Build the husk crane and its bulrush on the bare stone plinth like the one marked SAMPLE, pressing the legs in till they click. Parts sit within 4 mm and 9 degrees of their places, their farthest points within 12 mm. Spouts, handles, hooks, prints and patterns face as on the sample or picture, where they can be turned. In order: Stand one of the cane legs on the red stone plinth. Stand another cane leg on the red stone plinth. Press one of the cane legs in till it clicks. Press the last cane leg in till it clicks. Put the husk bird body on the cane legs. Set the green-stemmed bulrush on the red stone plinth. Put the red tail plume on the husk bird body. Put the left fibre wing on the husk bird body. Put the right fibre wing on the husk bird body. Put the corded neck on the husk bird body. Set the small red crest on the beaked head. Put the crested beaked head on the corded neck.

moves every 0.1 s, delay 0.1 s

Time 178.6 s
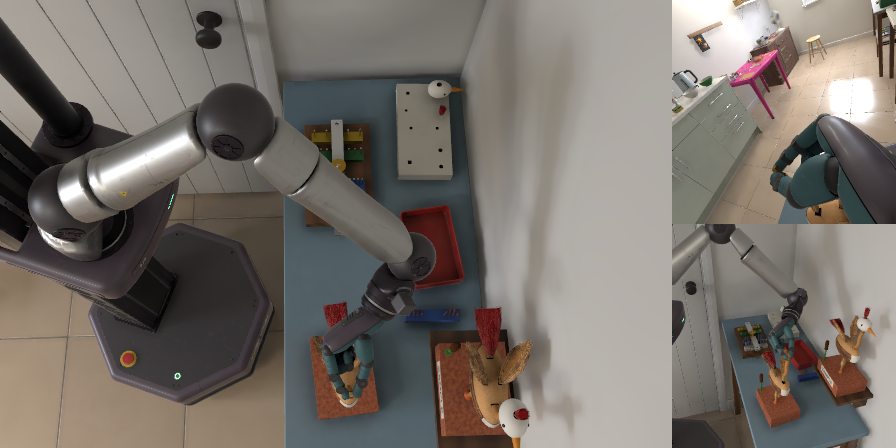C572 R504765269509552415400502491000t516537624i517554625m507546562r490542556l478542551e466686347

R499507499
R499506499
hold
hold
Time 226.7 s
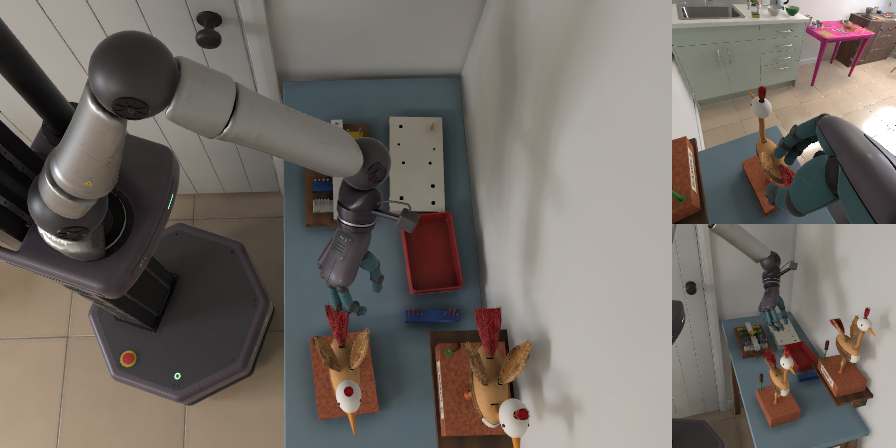C572 R513762310540586470437502422029t515524625i524568626m506568625r490540566l478539559e440661351

R514526546502475496500t500501500i500499500m500499500r500500501l501500500
R514526545501475495500t500501500r500500501
R515526545501475495500
R515525545501475495500i500501500
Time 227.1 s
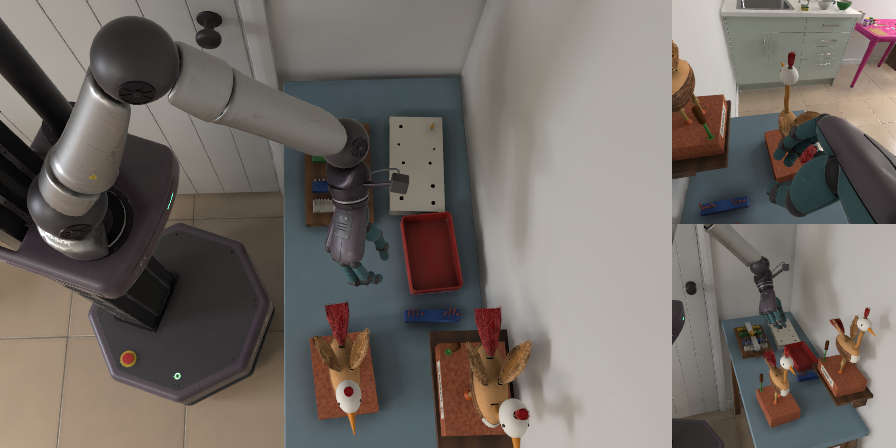C572 R518770325551585484462506408026t515526624i524567626m506567625r490540566l479539559e440663356

R515525545502475495500
R515526545502475495500
R516525544502475495500r500500499e507514525
R516526544501475496500
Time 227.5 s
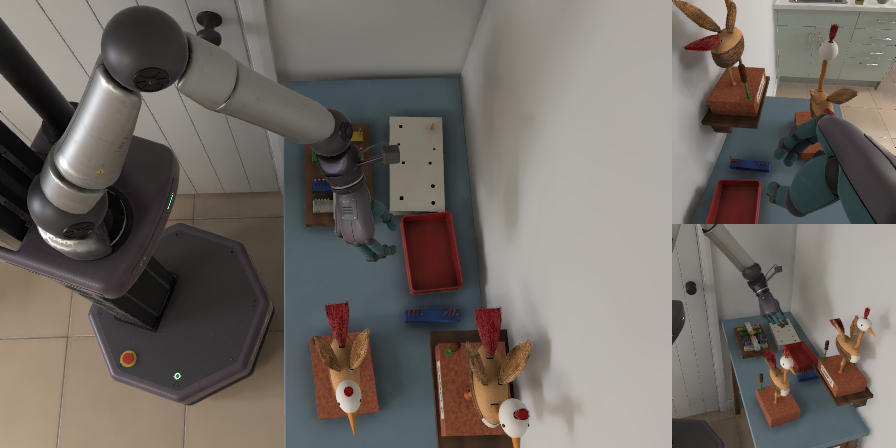C572 R524778340557582500489508401026t515526624i524567625m506567625r490540567l479539559e442666362

R516525544501475496500
R516525545501474495500
R516526545501474495500
R516526544501475495500
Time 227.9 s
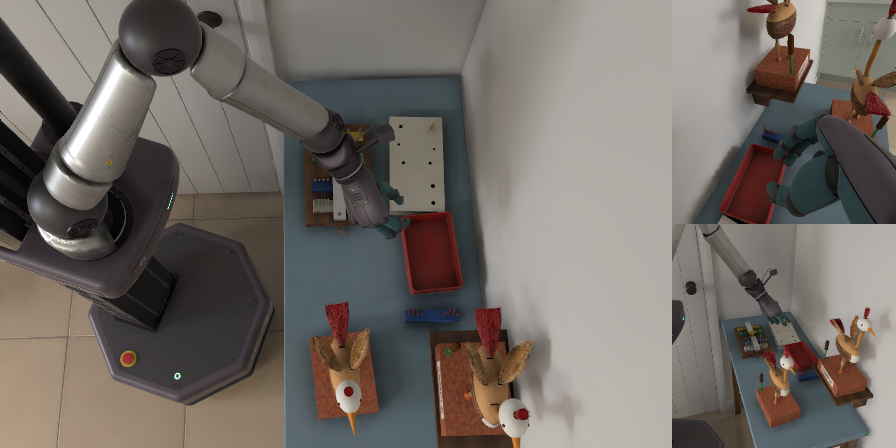C572 R530787355559579518517509402026t515526624i524567625m506567625r490540566l479539559e445672372

R516526544501475496500
R516526544501475496500
R516526545502475496500
R517526545502475495500
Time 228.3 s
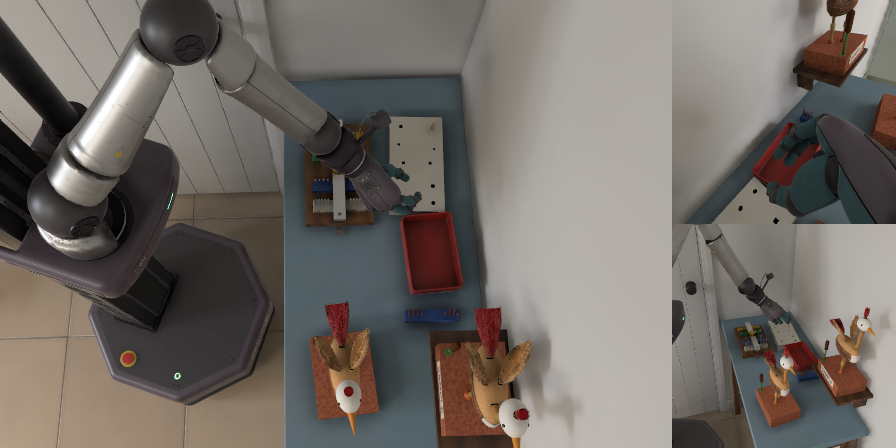C572 R535795371555576534544508410026t515526624i524567625m506567625r490540566l479539559e450680377

R517525545502474495500
R518524545502474495500
R518524546502474495500
R519524545502475495500
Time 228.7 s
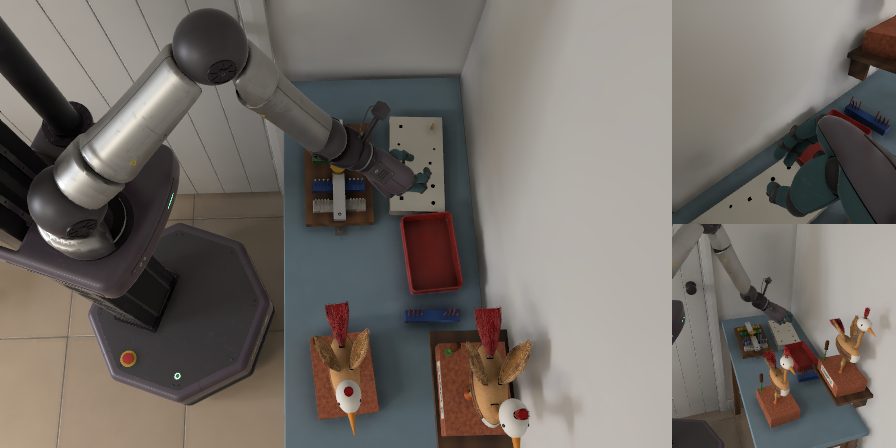C572 R540804386546573550567507426026t515526624i524567625m506567625r490540566l479539559e460688371

R519524545502475494500
R519524545502475494500
R520524545502475494500
R520524544501475495500
